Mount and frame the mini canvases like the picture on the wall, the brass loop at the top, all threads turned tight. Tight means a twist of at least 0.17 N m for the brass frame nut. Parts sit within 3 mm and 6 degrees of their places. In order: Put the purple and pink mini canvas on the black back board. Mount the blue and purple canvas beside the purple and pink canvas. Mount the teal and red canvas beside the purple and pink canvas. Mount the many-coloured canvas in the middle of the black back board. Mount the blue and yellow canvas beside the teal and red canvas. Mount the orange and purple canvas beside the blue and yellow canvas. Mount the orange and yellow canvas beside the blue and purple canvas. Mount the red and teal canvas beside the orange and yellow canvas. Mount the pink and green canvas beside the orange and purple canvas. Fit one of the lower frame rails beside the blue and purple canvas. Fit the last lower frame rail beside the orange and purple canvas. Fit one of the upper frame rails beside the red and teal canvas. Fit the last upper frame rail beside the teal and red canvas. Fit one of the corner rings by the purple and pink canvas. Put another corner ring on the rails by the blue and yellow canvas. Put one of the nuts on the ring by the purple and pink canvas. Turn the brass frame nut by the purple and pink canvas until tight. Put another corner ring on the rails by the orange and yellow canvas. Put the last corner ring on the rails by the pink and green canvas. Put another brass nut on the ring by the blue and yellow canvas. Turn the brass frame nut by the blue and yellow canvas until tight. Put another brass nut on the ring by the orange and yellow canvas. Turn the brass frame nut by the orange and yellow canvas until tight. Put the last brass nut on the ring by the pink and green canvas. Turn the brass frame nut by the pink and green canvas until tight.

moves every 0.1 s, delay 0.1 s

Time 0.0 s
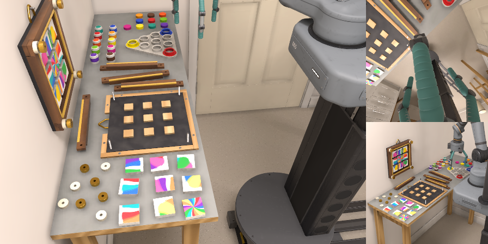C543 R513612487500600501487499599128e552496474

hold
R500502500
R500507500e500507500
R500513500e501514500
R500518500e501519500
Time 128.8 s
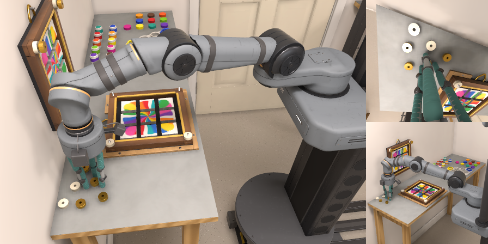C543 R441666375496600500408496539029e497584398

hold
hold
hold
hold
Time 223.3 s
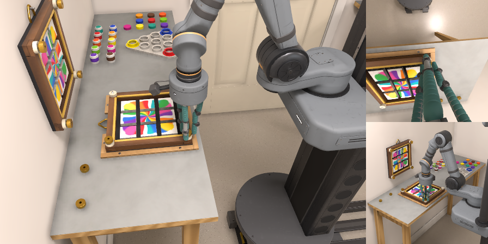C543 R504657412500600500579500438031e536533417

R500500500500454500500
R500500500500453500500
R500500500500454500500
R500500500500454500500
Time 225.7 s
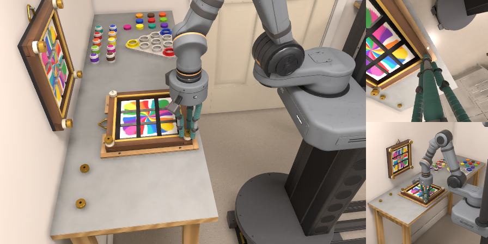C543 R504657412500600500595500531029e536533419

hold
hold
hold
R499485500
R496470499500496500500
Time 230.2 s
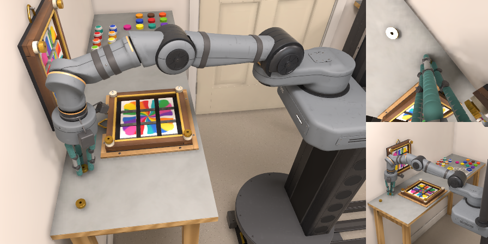C543 R431666387490599499401490488022e495585405

hold
R503500501500500500494
R507499501500500499500
R510498502500500498500
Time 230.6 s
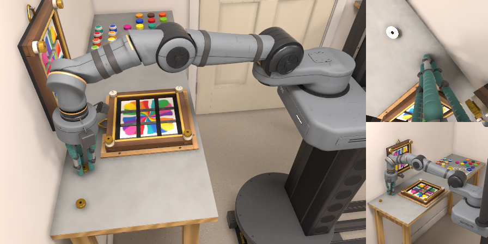C543 R432666387490600499401490488022e495583406

R512499501500500497500
R512500501500500497500
R511501502501500497500
R509501502501500498510
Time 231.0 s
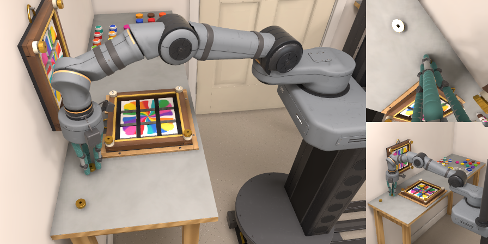C543 R437666388494600500401494488022e496579406

R505500500500500499507
hold
hold
R499501500500500498500
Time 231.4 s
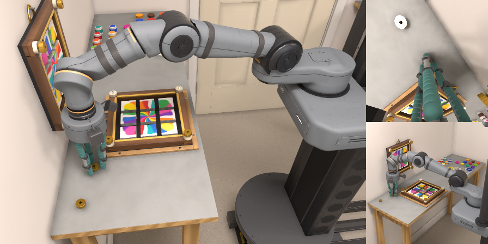C543 R438666388495600500401495488029e497578407

R499501500501500496500
R500502500501500496500
R500502499
R500501500500500499500
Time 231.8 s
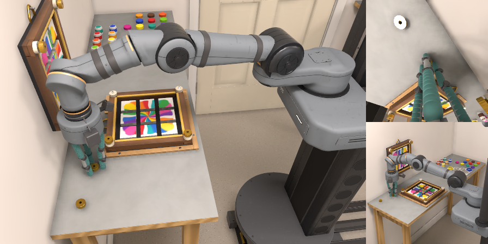C543 R438666388500600500401500488029e495585405

hold
hold
hold
R500499501500500500484
hold
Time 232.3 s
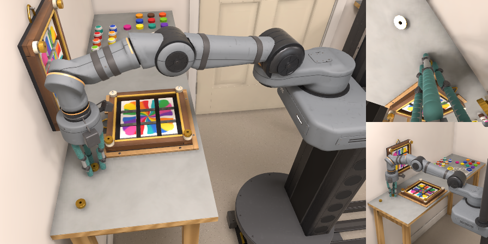C543 R438666388500600500401500488029e494586405

hold
hold
hold
hold
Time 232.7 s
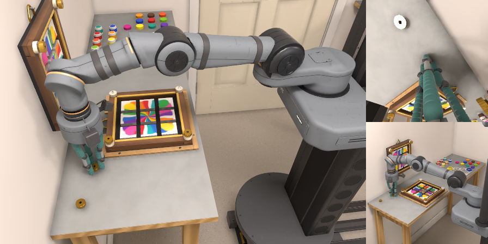C543 R438666388500600500401500488022e494586405

hold
hold
R505487501
R511473502
R523465506e517453514
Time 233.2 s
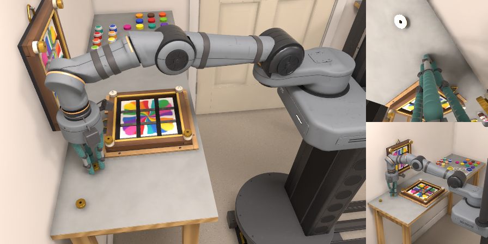C543 R439663388500600500401500488022e496578406

R533467511500499500500e523449520
R525476528500496499500
R511487545500494499500
R499496556500492499500
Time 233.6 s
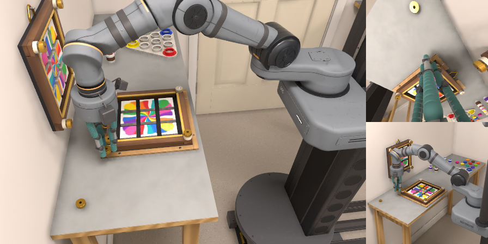C543 R450650400499600500402499483022e505561417

R494500559500491499500
R493501558500491499500
R492500557500491500500
R492500558501492500500
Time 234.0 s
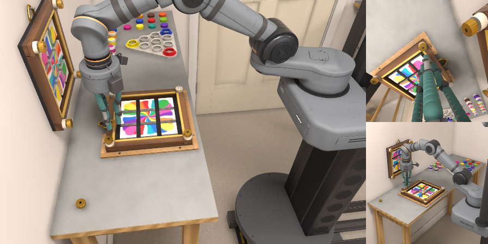C543 R448650422500600500404500471022e504560433

R492500558501492500500
R492500557500491500500
R492500557500491501500
R492500552501492501500
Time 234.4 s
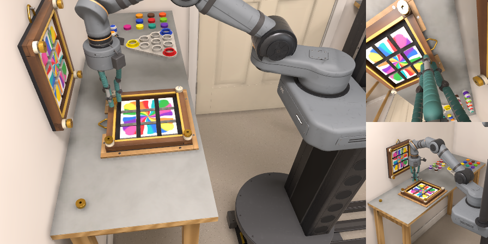C543 R444650451500600500410500457022e502563448

R492500544501493501500
R492506527
R492512510500499500500
R494510499
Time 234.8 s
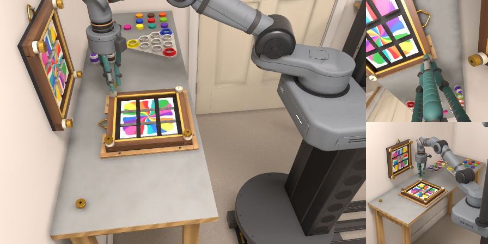C543 R442652464500600500413500451022e499570455

R497504498
hold
hold
hold
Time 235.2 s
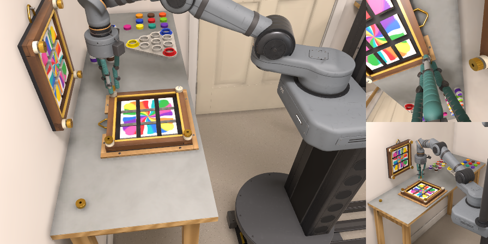C543 R441653463500600500413500451022e498571454

R500502500
R500504501501500500500
R500505501
R500504500
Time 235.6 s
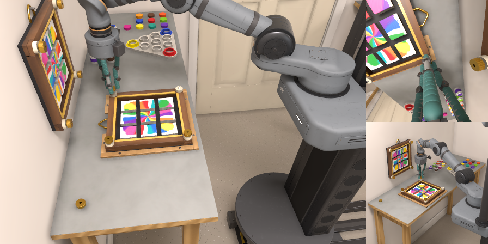C543 R440655463500600501413500451022e498571454

R500504500
R500504500
R500500500
hold
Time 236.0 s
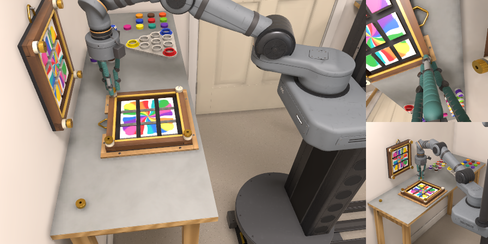C543 R440656463500600501413500451022e498572454

hold
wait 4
R500499500
R500497500
R499496500
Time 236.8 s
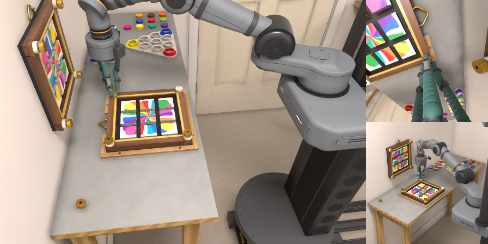C543 R440656463500600501413500451022e498571454

R500500500
hold
hold
hold
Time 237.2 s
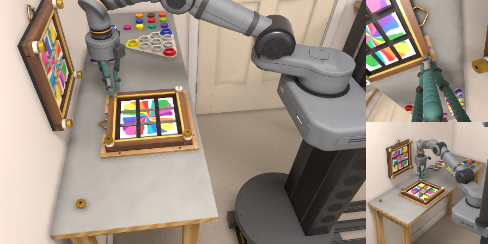C543 R440656463500600501413500451022e498571454

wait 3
R501498500
R501496500
R500497500
hold
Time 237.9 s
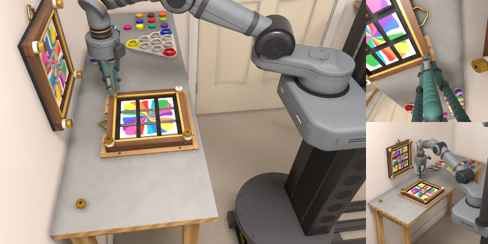C543 R441655463500600501413500451022e498571454

R499501499
R500503499
R500504499
R500504499
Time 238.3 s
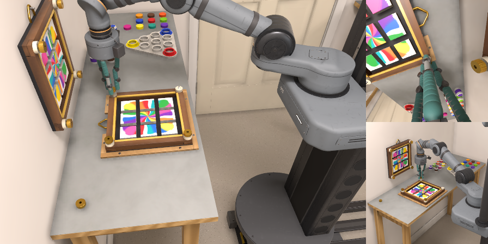C543 R440656463500600501413500451022e498572454

hold
R500500500
hold
hold
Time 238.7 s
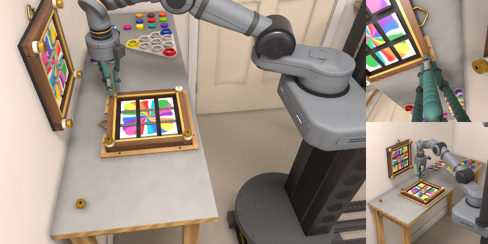C543 R440656463500600501413500451022e498572454

hold
hold
hold
hold
R500501500
R500502500
R500503500
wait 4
R501503500
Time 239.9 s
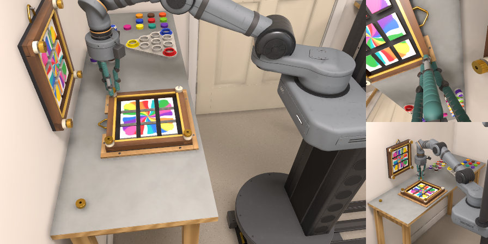C543 R440656463500600501413500451022e498572454

R500503499
R499503499500500499500
R499503500
hold
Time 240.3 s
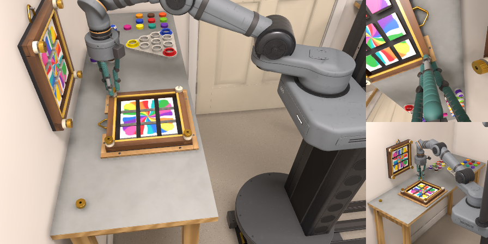C543 R440656463500600501413501451022e498572454

R500503501
hold
hold
R501503502
R502503501
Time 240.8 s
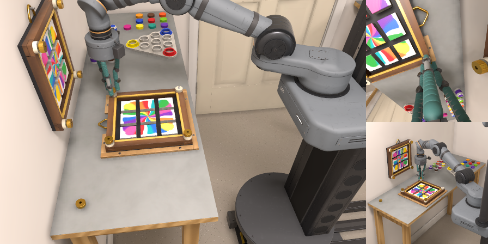C543 R440656463500600501413500451022e498572454

hold
R502503500
R502503499
R502503498
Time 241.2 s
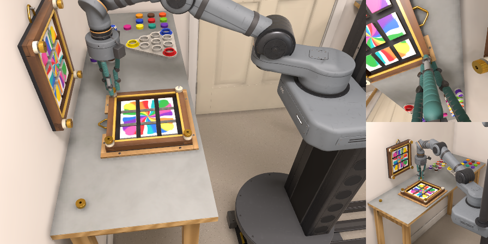C543 R440656463499600501413500451022e498571454

hold
R502503497
R501503496
R500503496
hold
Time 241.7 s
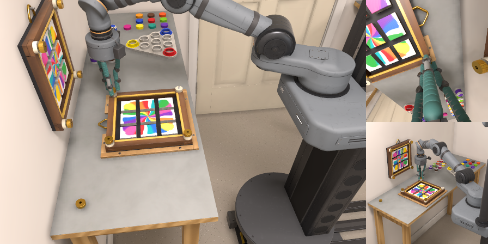C543 R440656463500600502413500451022e498572454

R499503497
R498503496
R498503497
R498503498
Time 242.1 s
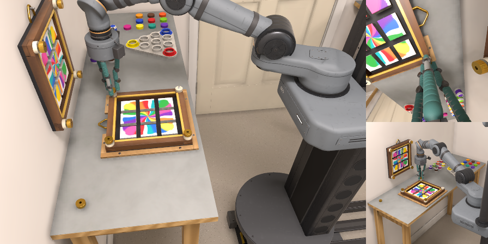C543 R440656463500600501413501451022e498573454

R497503498
hold
R498503500
hold
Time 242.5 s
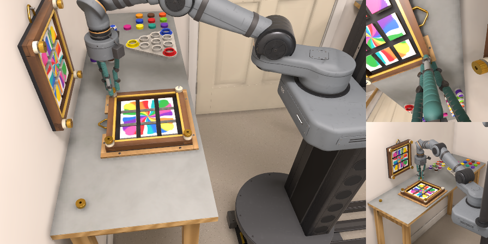C543 R440656463500600501413501451022e497573454

R498502501
hold
R500503502
hold
R501502502
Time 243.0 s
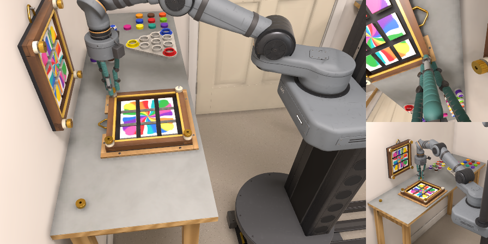C543 R440656463500600501413500451022e498572454

R502502502
R503503502
R503503501
R504503501
